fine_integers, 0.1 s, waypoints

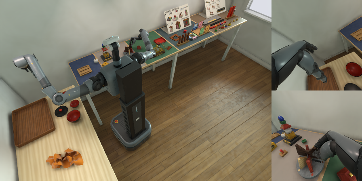R 563 -496 104, -4 70 -71, 99 9 4, 2, tips 16 37 124, 24 55 125, 6 55 124, -14 42 56. L 432 568 417, 0 0 -100, -100 0 0, 96, tips 17 13 122, 29 -106 123, 6 -107 125, -18 -107 121. Base. Camera -844 461 1300, 52 -36 -78, -62 -78 -5
56318,-49615,10395,-16630,-18585,-7256,171,1646,3701,12352,2418,5501,12541,560,5545,12392,-1352,4241,5641,43169,56755,41742,22204,-22220,-6,9600,1684,1263,12196,2906,-10596,12349,560,-10688,12460,-1799,-10704,12098,0,0,0

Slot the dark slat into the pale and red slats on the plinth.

56357,-49609,8522,-16586,-18604,-7073,0,2180,6708,10950,2219,3513,11644,560,4216,11679,-1339,4245,5633,43168,56763,41737,22205,-22220,-4,9600,1683,1261,12197,2905,-10594,12350,560,-10686,12460,-1800,-10705,12098,20,-1,-2
